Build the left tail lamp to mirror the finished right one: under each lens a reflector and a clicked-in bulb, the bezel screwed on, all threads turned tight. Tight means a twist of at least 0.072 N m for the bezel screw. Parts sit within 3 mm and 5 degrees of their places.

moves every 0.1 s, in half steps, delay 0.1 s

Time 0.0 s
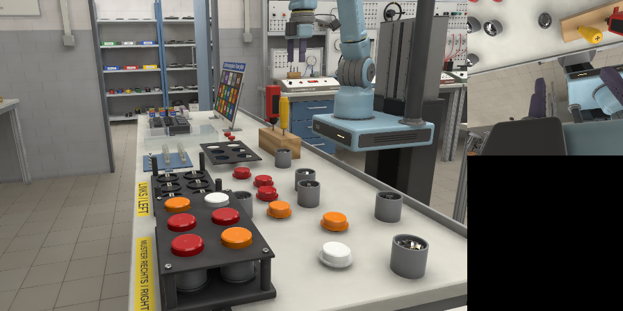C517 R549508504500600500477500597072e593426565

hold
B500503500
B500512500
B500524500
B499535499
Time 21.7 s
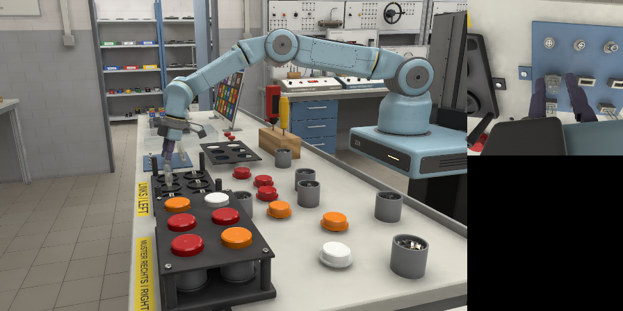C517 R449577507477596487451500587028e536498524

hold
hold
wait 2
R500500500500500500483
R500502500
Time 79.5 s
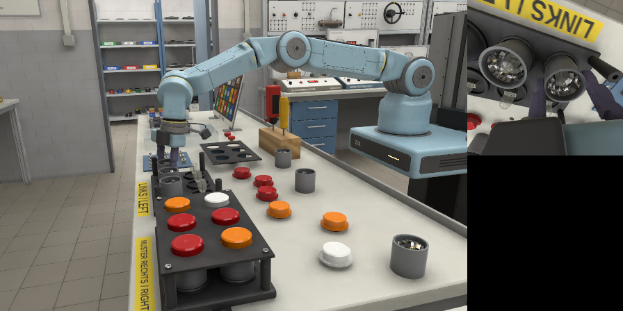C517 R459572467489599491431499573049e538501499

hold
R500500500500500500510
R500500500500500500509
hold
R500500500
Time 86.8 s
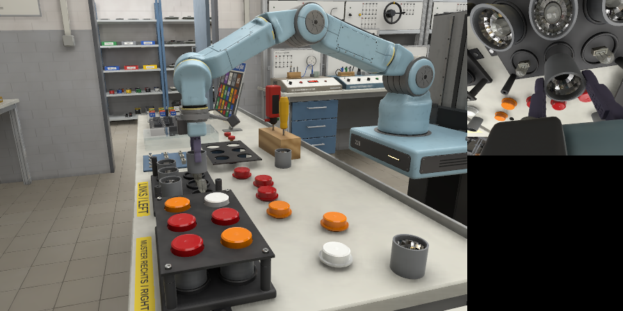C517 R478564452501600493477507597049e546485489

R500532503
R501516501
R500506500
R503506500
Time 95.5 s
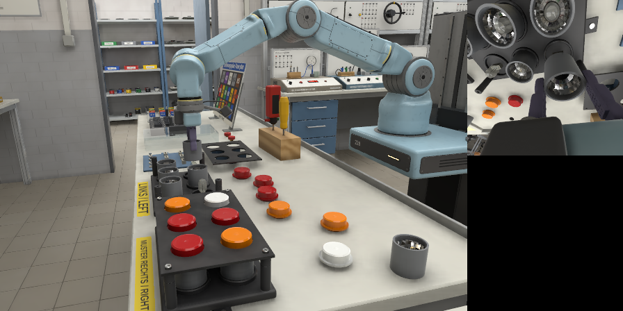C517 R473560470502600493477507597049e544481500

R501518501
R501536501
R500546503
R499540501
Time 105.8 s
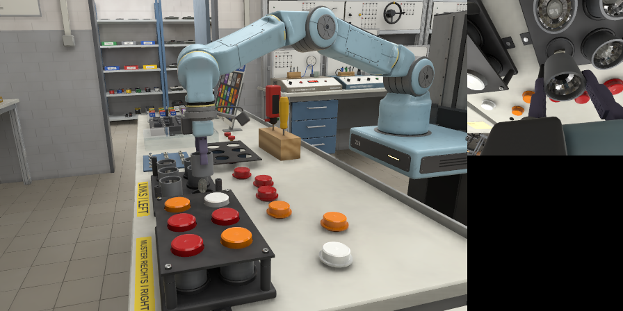C517 R482559435502600493477507597049e549488479

R500498500
hold
R500504500
R500520500
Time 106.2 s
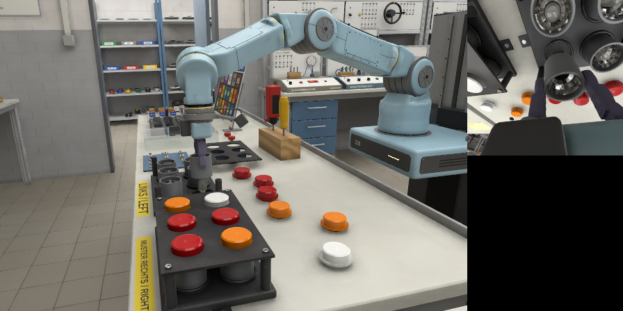C517 R482560435502600493477508597049e549489479

R500538500
R500546503
R500542503
R501526501
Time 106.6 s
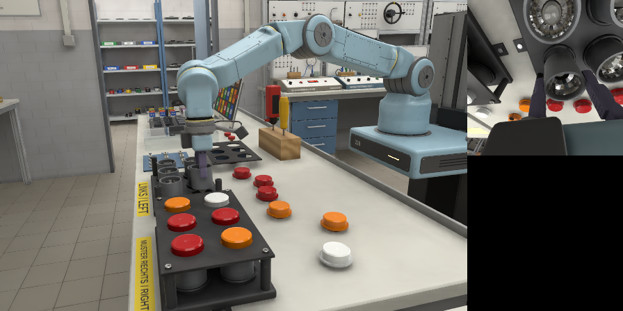C517 R482568436502600493477508597049e548493479

R501514501
R501506501
R503508500
R501508496
R500508494
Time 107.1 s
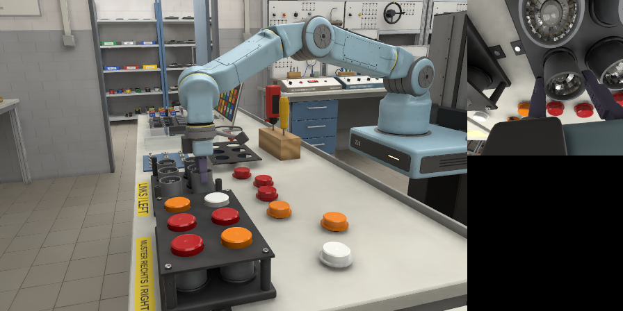C517 R482570435502600493477508597049e548494479

R501508493
R504504493500500500500
R503500492501500501500
R500500492
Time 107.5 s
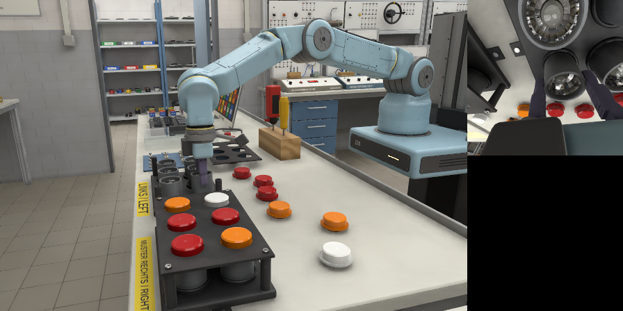C517 R482571435501600494477506597049e548495478

R500500494501500499500
R501502496503500500500
hold
hold
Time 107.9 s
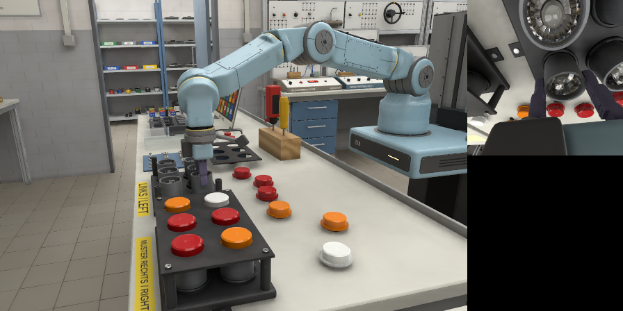C517 R482571435501600497478503597049e548496476

hold
R503508497501498501500
R503514497504498501500
R501510499
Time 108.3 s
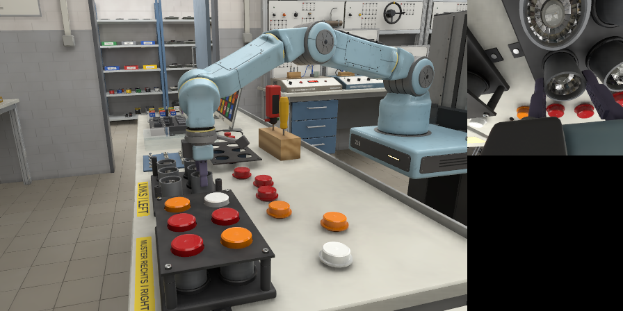C517 R482572435500600499477501597049e548497475

R501504499
hold
hold
R500500500500500500500
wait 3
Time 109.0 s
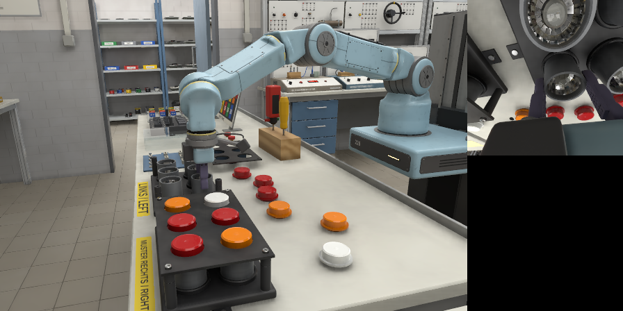C517 R482573435500600500476500597049e548497475

R500500500500500500510
R500500500500500500509
hold
hold
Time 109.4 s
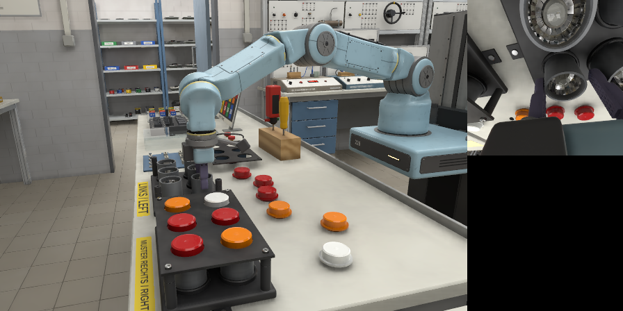C517 R482573435500600500476500597058e548497475

hold
hold
R500500497
R500498497
R500480497
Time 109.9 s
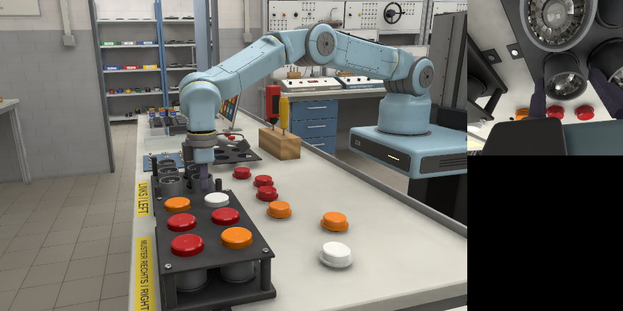C517 R482573435500600500477500597058e548497475

R503460500499502499500
R516450501
R530456502500500500500
R544478502499494504500
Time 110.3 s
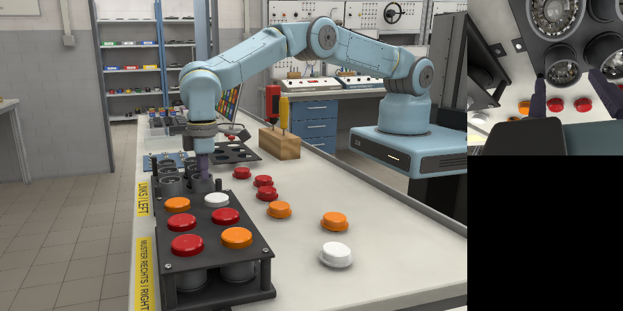C517 R484566435501600499477501597058e550492476

R554502503496490510500
R561516505496490513500
R574522503497490514500
R586530502496488513500
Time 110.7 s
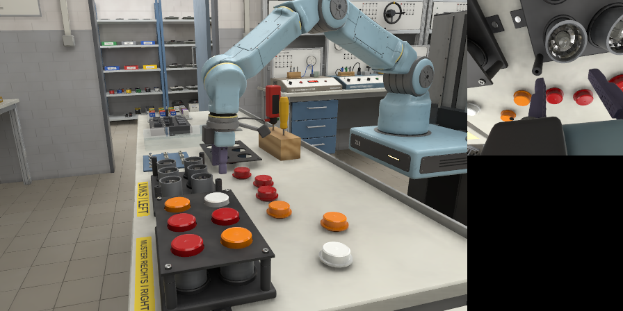C517 R497565435493600496471502596058e559472477

R592534505496488513500
R592536505497488514500
R575528502497490511500
R549518502499494507500
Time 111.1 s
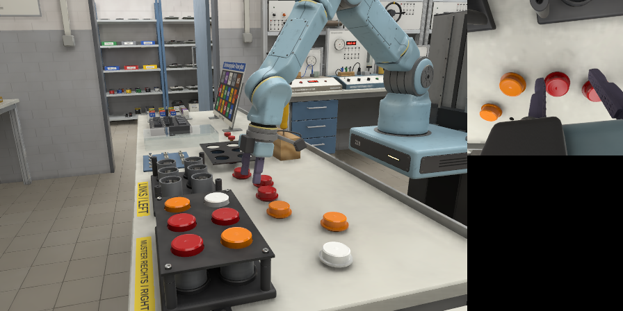C517 R514572436484599493463501593058e566464476

R524510502
hold
hold
R499500501
